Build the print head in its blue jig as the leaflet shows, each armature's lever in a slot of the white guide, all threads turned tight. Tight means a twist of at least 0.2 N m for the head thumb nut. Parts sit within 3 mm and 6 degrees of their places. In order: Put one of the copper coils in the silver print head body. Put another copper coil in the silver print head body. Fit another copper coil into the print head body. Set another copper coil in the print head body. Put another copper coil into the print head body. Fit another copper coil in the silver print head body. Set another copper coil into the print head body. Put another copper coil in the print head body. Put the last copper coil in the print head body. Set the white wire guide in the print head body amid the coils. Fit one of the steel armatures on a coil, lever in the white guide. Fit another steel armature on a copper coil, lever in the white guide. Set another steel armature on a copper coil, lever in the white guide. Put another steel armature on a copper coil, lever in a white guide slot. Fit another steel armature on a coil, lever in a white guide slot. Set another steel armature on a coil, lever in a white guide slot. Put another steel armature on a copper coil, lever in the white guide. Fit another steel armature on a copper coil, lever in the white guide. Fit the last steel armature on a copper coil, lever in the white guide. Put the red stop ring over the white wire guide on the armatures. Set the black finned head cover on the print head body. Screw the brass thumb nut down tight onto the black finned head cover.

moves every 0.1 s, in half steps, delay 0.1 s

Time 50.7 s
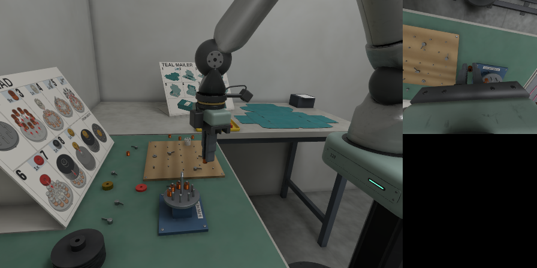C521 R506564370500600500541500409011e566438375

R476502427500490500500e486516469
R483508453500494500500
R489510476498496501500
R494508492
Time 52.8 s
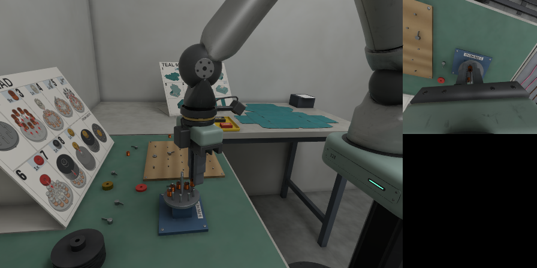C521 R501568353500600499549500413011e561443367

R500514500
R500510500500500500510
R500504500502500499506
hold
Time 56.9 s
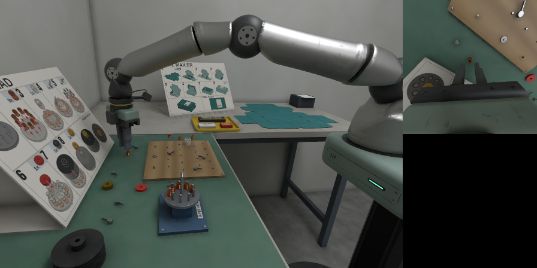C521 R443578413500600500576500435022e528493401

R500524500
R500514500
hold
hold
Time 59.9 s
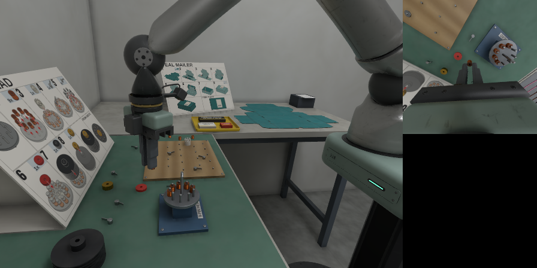C521 R475564359500600500576500435011e549454373

R547498433
R538504448
R526508469
R516510486
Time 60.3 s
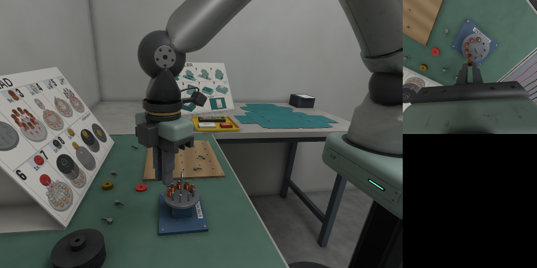C521 R486564344500600500576500435011e554450366

hold
R504504498
hold
hold
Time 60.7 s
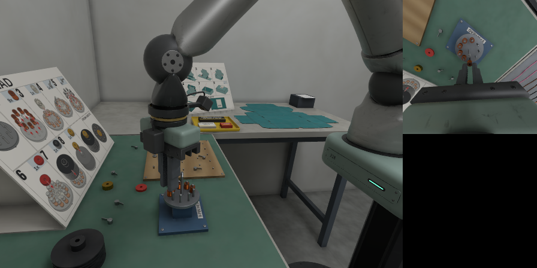C521 R488565343500600500576500435011e555449365

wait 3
R500502500
R499504498
R499506498
R500506500
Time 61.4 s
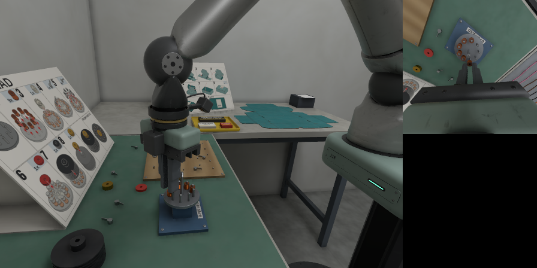C521 R488566342500600500576500435011e554450365

R501508502
R500508500
hold
hold
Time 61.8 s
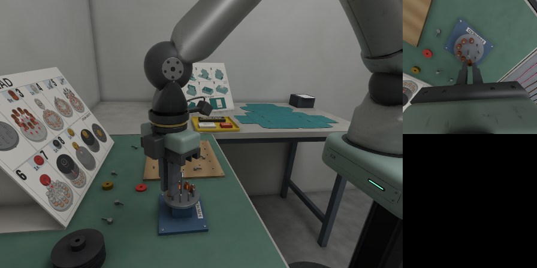C521 R488568342500600500576500435011e554451364

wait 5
R499506498
R499512498
R500514500
R500510500500500500510
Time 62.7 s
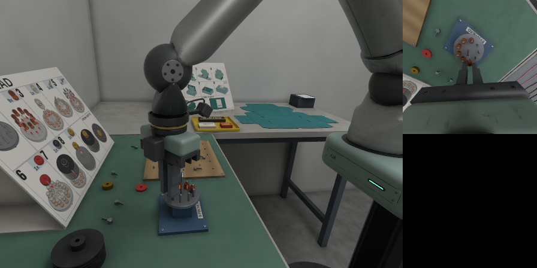C521 R488569342500600500576500435011e553451364

R500508500500500500506
hold
hold
hold
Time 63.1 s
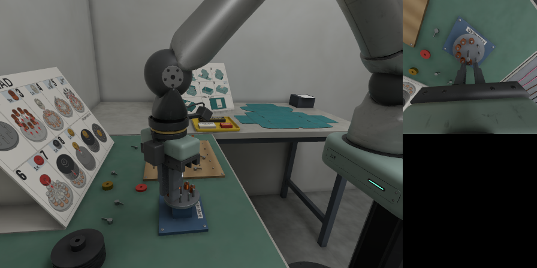C521 R488570342500600500576500435017e553452364

hold
R500482500
R500462504500500500505
R500442524500496500500
R498432549500490500500
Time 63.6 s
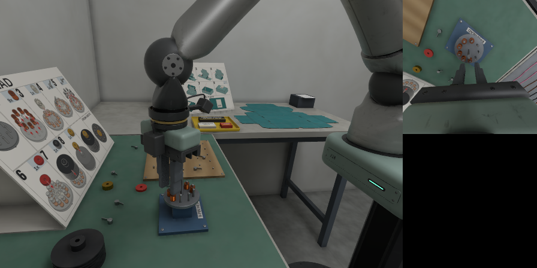C521 R488565343500600500576500435022e554450365

R497442576500484500500
R496464594502480499500
R494482604502480499500
R495494607500480500500
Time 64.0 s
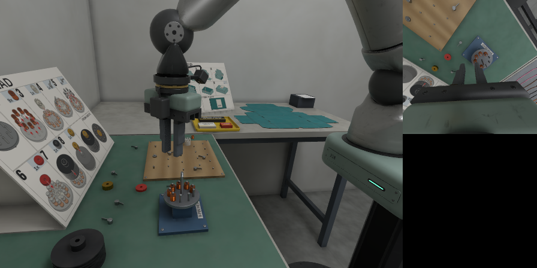C521 R487554361500600500584500445022e559443374

R495502607500478500500
R494508605500478500500
R494514605500480500500
R495516607500480500500
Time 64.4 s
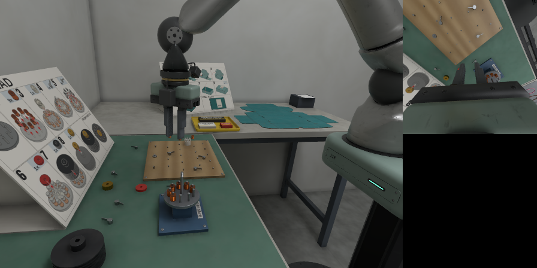C521 R486555385500600500592500460022e559442387

R494518605500478500500
R495522603500478500500
R495526603500480500500
R494526604500480500500
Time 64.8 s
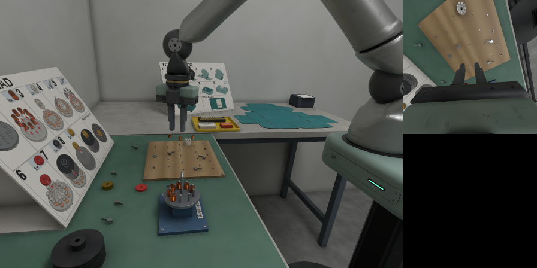C521 R485559408500600499597500475022e557445399

R495530603502480499500
R495532603503480501500
R495534601501480502500
R495536596500480500500
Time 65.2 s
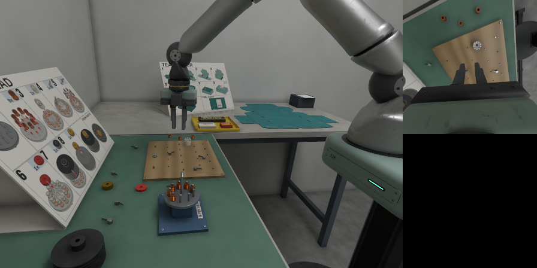C521 R484566431500600500600500491022e554451412

R496536580500484500500
R498534564501488502500
R499526542501492502500e491522519
R498518521500496500500
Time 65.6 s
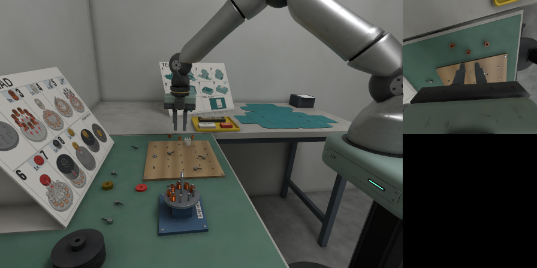C521 R484574448500600500600500503022e552460424

R498508505
R500504504
hold
hold
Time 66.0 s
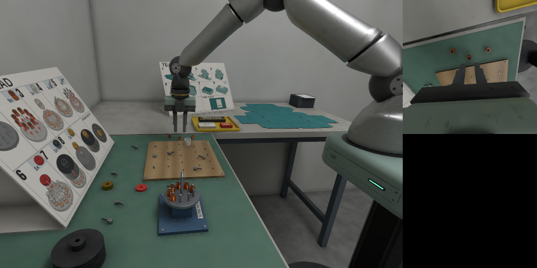C521 R483575450500600500600500504022e551462425

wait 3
R500510500
R499520503
R500528504
R499530503
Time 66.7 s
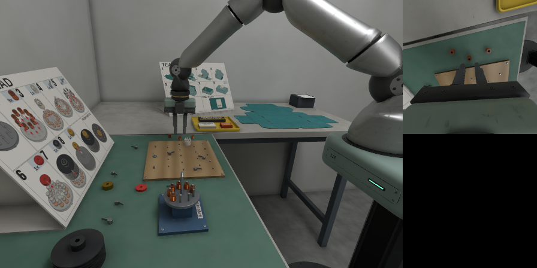C521 R483578450500600500600500504022e550463425

R498524501
R500514500
hold
R500502500
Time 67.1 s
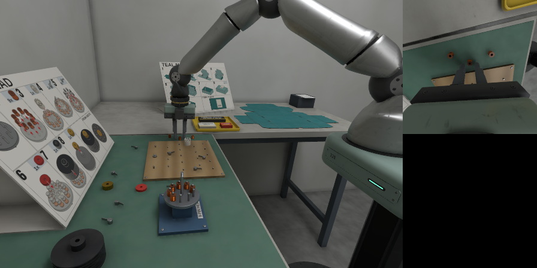C521 R483583450500600500600500504022e548466426

R500500500500500500486
R500500500
hold
hold
